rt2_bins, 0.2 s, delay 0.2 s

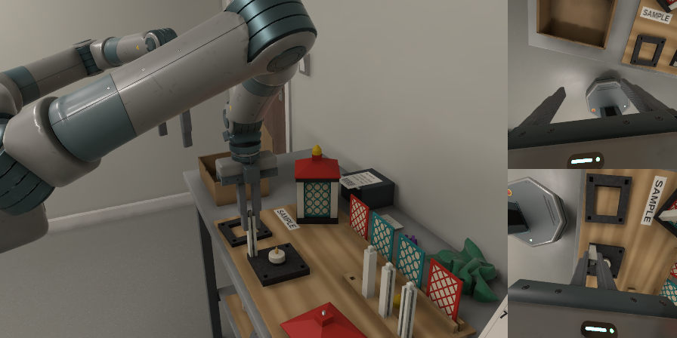R 516 -235 115, 0 -1 -100, 93 -36 0, 17. L 537 122 238, 0 0 -100, 0 -100 0, 128. Base. Camera -9 -923 633, 57 72 -40, 77 -64 -5

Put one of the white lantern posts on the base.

0 128 128 128 128 128 128 183 128 128 128 128 128 128 0 128 128 128
